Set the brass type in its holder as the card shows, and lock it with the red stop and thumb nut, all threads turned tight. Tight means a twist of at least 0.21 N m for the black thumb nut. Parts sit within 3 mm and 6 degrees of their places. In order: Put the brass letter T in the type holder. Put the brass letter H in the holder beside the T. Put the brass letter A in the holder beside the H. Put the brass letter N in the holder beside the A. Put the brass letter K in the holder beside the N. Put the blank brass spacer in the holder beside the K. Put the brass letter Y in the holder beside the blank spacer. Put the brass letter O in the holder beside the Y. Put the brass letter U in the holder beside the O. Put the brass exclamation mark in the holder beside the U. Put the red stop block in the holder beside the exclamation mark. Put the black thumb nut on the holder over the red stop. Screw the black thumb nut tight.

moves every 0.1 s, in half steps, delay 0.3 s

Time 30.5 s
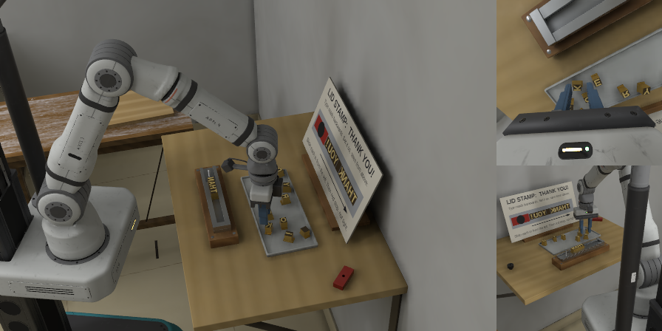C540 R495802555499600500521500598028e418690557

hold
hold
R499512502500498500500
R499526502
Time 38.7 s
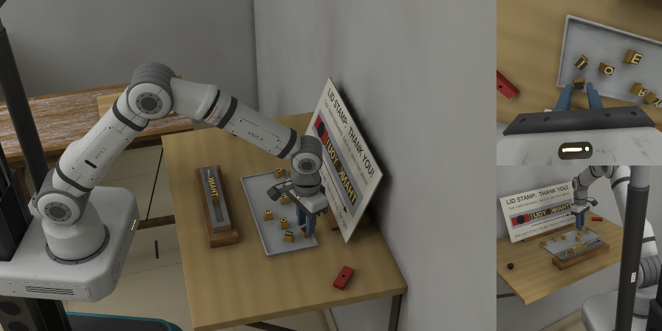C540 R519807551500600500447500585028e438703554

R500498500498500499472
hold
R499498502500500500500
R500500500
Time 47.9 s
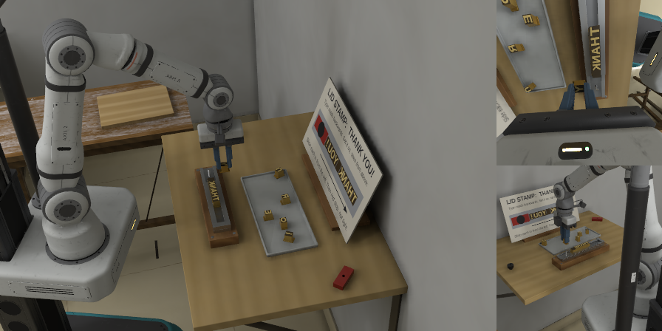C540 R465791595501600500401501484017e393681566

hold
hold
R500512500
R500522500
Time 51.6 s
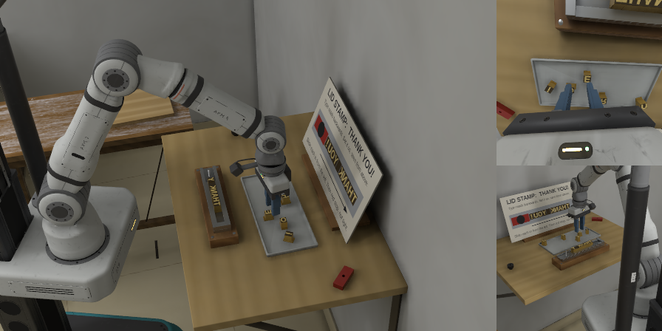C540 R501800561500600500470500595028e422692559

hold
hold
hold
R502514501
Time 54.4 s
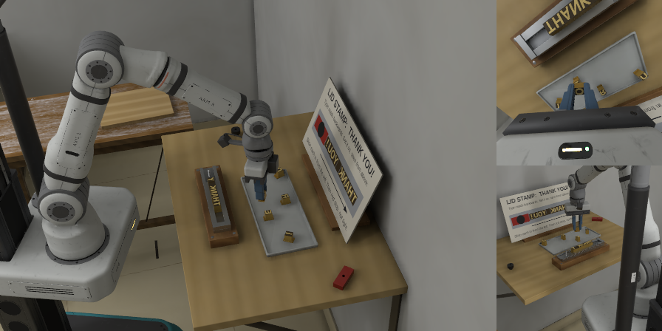C540 R489792570501600500532500595017e412687561

R407502573502590501500
R423506562502576501500
R446508544502552501500
R464508529500532500500
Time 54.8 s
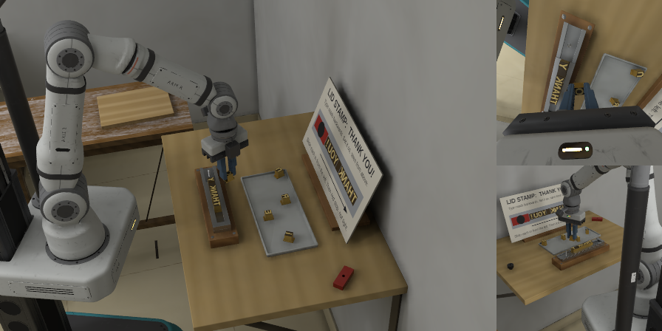C540 R468791587500600499586500552017e395682564

R483504513500516500500
hold
hold
R500512500
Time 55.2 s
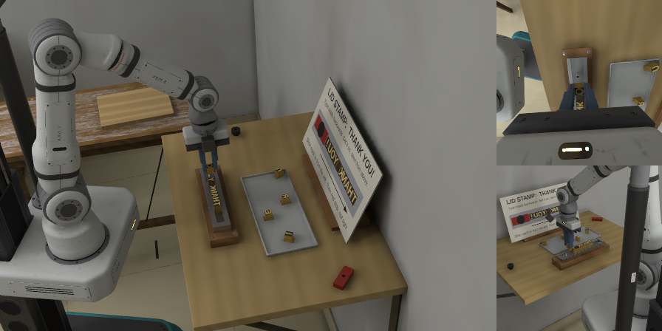C540 R458792595500600499598500520017e388680565

R500522500
R500528500
R502526501
R500522500
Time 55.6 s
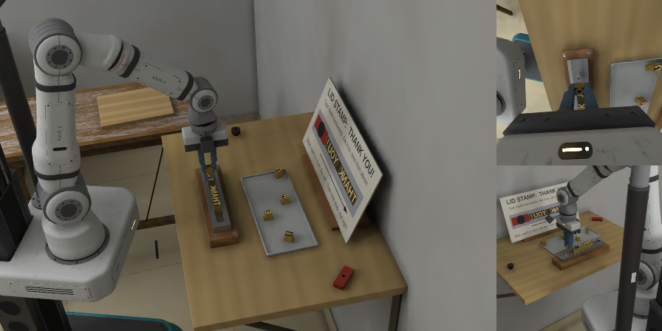C540 R457794595500600500598500519017e388680565

R500516500
R500508497
R500504493
R503502482
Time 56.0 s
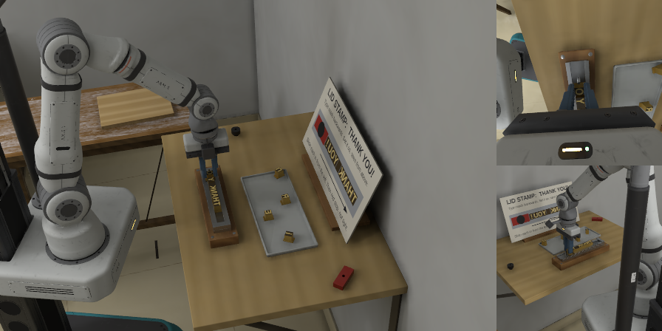C540 R458799595500600500598500519017e392681567

R504502474
R504502474
R505502476500500500511
R503502485
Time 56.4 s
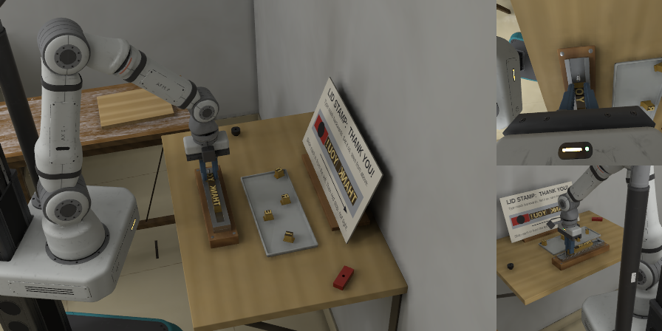C540 R458799593500600500598500519017e392681566

hold
hold
hold
R500498500
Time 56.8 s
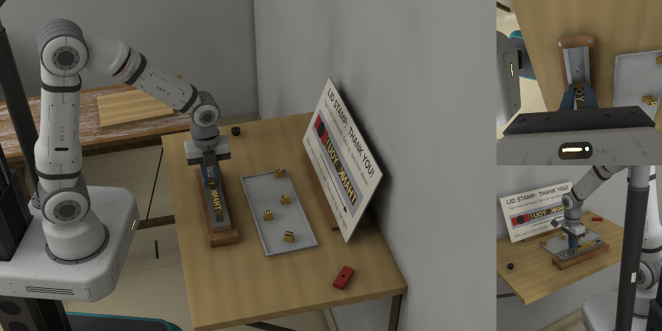C540 R459800589500600500598500520021e392681565

hold
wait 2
R500484500
R508468503500498500500
R538466513500492500500
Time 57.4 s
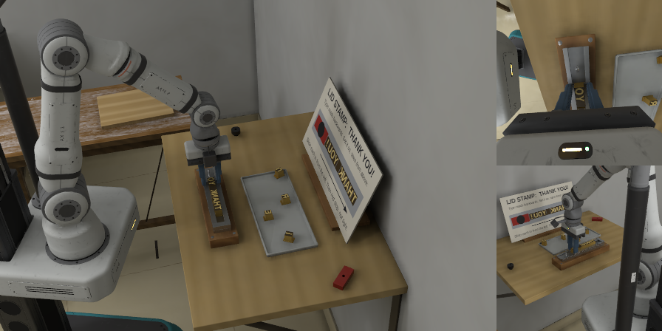C540 R459800589500600500598500520028e392681565

R571478524500484500500
R600494536500476500500
R613504542500472500500
R617514543500470500500
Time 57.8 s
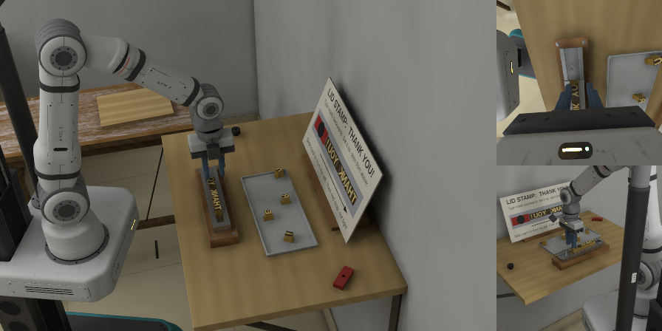C540 R464794591500600500597500523028e392681565

R617524543500470500500
R608530539501474498500
R594532534501478498500
R567530524501484498500
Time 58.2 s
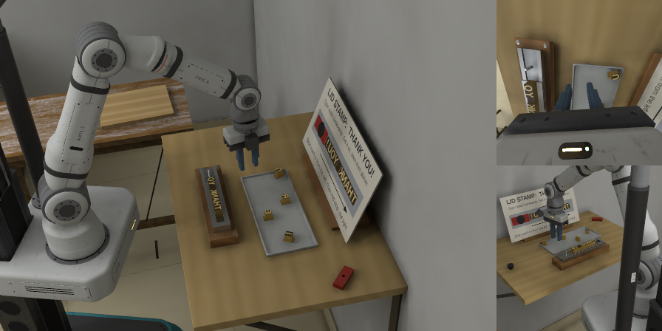C540 R486795600499600500591501542028e410687572

R539524514501490498500
R516512505
hold
R500500500
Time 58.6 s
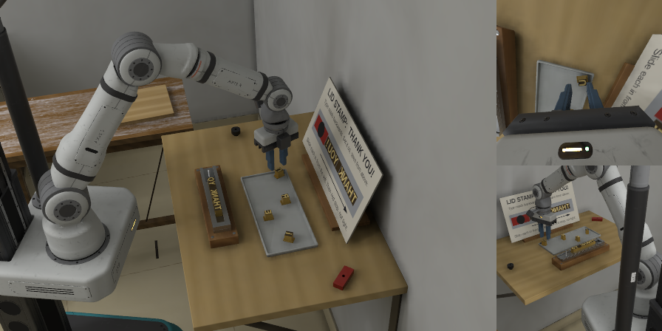C540 R504802606499600500584500554028e427697578

hold
R499502502
R497514500
R497526500
R497528500
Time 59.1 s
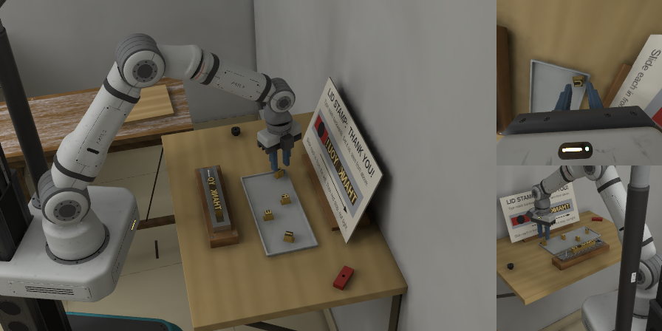C540 R505803606500600500583500555028e429699578

R497520500
R500510500
R500504500
hold
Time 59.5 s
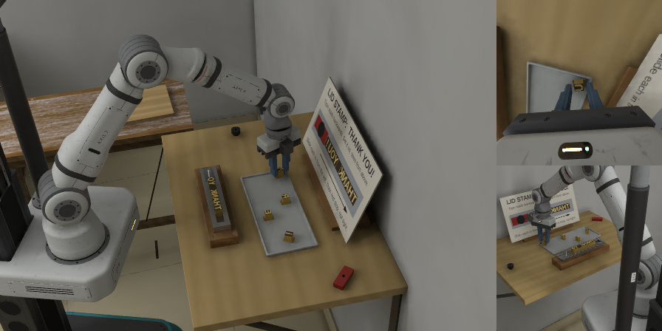C540 R504807606500600500583500555028e430700579

R498498499500500500472
hold
hold
R500500500
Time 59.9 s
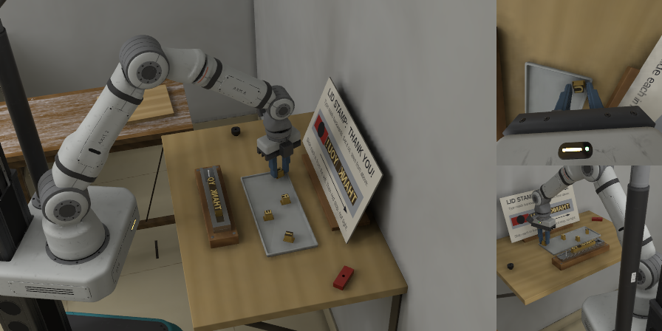C540 R504808606500600500583500555028e431700579

hold
hold
hold
hold
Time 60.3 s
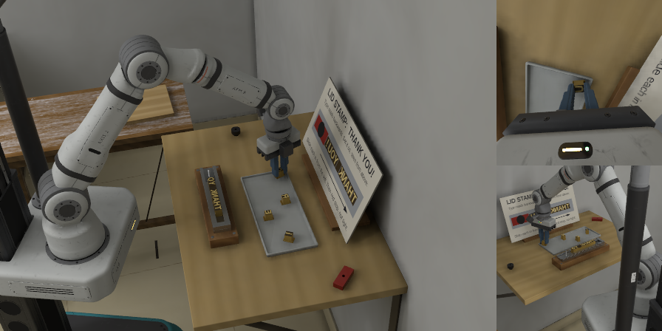C540 R504808606500600500583500555017e430700579

R500480500
R497460500500496500500
R485440497500476500500
R470438493500448500500
R451446489498418499500
R436460486497396500500
R430474484499386502500
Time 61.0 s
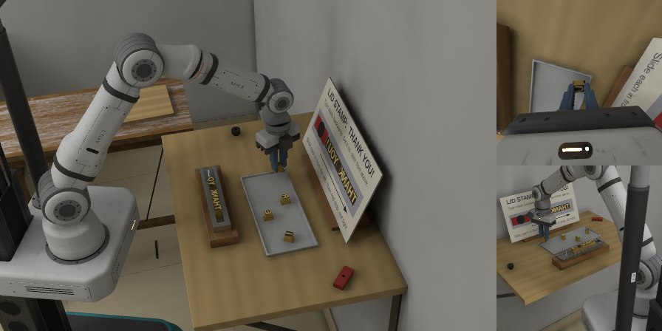C540 R503802606500600500580500560017e427697578

R430482484499382502500
R430488484499382502500
R432490485499382502500
R432494485499382502500
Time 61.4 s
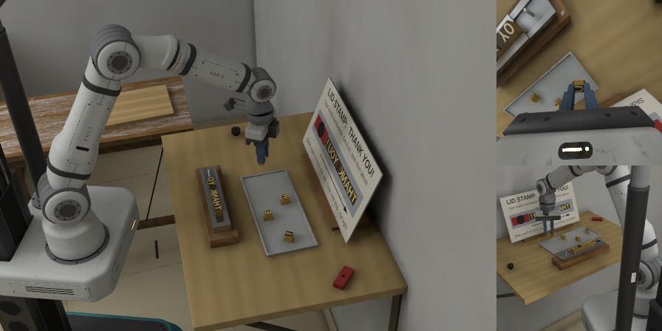C540 R492793603500600500524500597017e415690574

R432496485500382500500
R430498484500382500500
R433500483499384502500
R437504484499392502500
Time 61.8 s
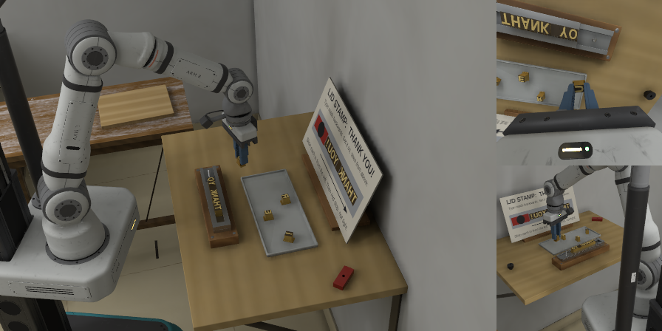C540 R478791600500600500444500583017e403684570

R445506487500406500500
R460506491500430500500
R475504494499456502500
R488502499499478502500
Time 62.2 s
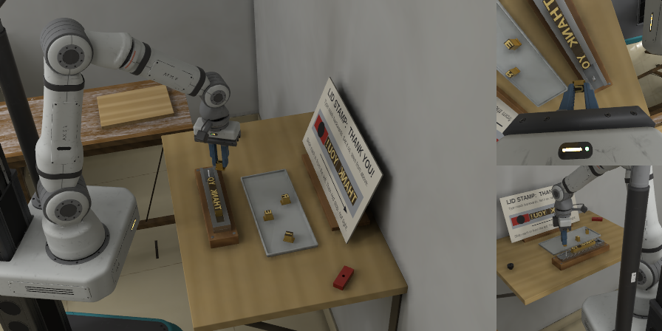C540 R464791597500600500401500517017e392681567

hold
R500500500
hold
hold
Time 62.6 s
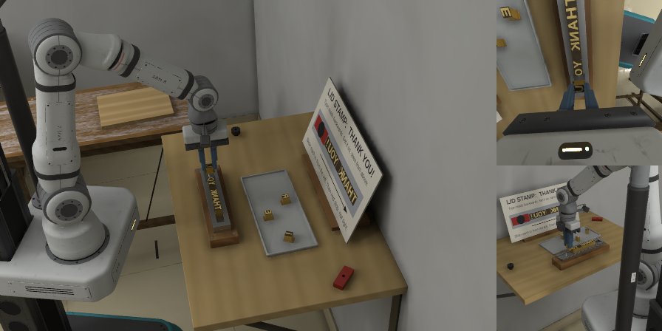C540 R458792595500600500402500481017e388680565

hold
R500510500
R498522499
R498528499
